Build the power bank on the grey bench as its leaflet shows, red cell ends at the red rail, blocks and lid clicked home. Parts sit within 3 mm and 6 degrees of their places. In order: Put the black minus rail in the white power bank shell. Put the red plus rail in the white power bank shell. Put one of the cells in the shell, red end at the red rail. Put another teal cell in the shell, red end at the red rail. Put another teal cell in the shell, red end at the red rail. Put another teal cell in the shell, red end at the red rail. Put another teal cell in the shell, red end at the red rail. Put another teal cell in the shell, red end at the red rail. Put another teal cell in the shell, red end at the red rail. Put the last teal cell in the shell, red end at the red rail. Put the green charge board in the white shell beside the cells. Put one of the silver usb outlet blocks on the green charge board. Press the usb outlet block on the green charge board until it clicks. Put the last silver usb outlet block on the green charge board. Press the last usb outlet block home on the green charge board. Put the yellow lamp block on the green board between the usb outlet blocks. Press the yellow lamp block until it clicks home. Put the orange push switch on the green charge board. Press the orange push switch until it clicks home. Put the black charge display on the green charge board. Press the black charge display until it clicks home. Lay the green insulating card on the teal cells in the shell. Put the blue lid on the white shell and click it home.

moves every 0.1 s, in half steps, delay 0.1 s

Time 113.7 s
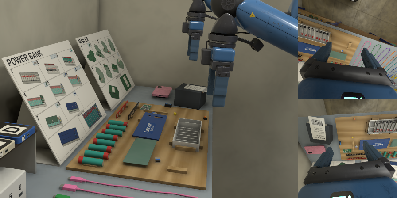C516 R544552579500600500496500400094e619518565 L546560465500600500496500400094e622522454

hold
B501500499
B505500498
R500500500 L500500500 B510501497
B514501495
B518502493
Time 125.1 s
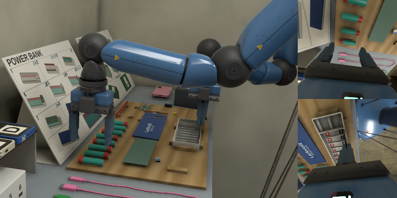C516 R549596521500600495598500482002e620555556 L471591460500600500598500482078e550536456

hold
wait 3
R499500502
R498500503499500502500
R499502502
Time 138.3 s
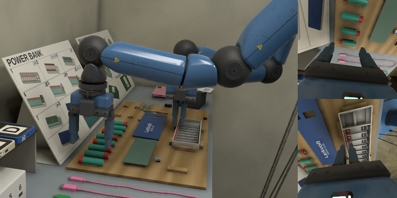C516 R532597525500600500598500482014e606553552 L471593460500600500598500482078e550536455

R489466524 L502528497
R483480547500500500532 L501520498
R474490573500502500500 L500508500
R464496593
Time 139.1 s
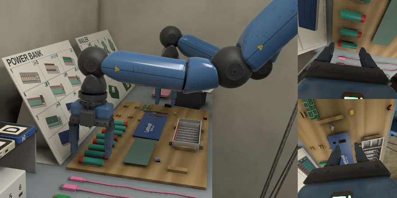C516 R520591555500600499598500481046e599552557 L471599460500600500599500483078e551537455

R461500603
R461500603502502501500
R461500600
R464498593502502501500
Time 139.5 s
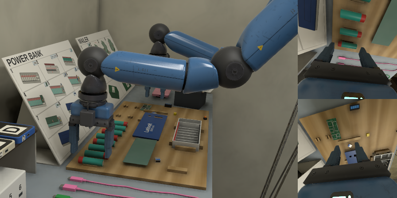C516 R512591577500600500598500479046e590548563 L471599459500600500599500483078e551537455

R474498568
R483498542
R491500518
hold
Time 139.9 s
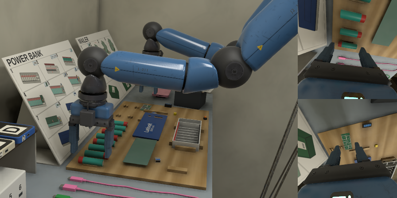C516 R506591590500600500598500478046e583545570 L471599460500600500599500483078e551537455

R501498498500502500500
hold
hold
hold
R500500500
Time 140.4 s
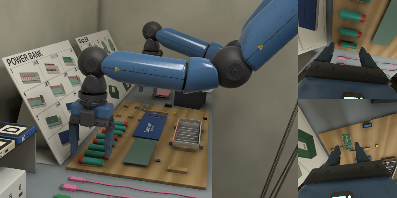C516 R506591590500600500597500477046e583544570 L471599460500600500599500483078e551537455

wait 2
L502504501
L500510503
L500516503
L499518502
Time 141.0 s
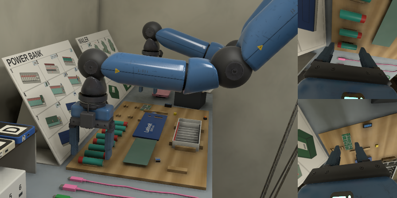C516 R506591590500600500597500477046e583544570 L471600460500600500599500483078e551537455

L500514500
L500508500
hold
hold
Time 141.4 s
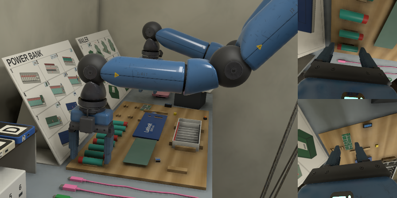C516 R506591590500600500597500477046e583544570 L471603460500600500599500483078e550536455

L500500500500500500482
hold
hold
hold
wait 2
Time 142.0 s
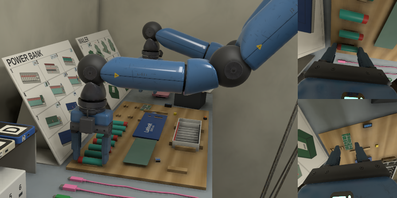C516 R506591590500600500597500477046e583544570 L471603460500600500599500483064e550536455

L501498498
L501490498
L502480501
L505468504
L512462507
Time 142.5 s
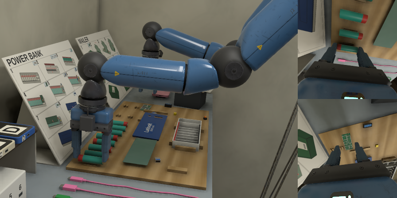C516 R506591590500600500597500477046e583544570 L471601460500600500599500483064e551536455

L531468518
L553480529
L572492541
L584498548
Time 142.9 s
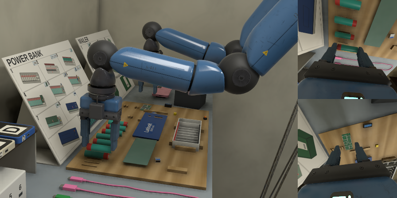C516 R506591590500600500597500477046e583544570 L477595464500600500599500483064e557541457

L589500551
L589500551
L587500550
L589502548
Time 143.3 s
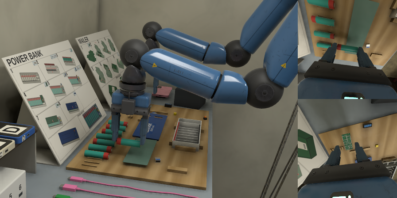C516 R506591590500600500597500477046e583544570 L496594474499600500599501483064e574549459

L590502550
L589500551
L589500551
L586500549
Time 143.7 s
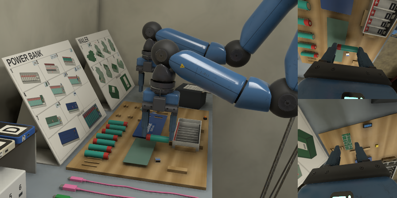C516 R506591590500600500597500477046e583544570 L516595485499600500599501483064e589554459

L575504543
L561506535
L539506521
L519506512
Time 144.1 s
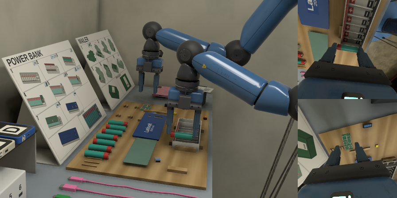C516 R506591590500600500597500477046e583544570 L533595494500600500599500483064e600555456

hold
hold
L500500500
hold
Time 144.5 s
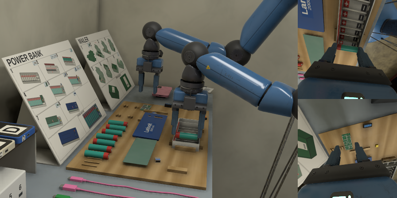C516 R506591590500600500597500477046e583544570 L535596496500600500599500483064e602555455

hold
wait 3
L500502500
L500506500
L502510501
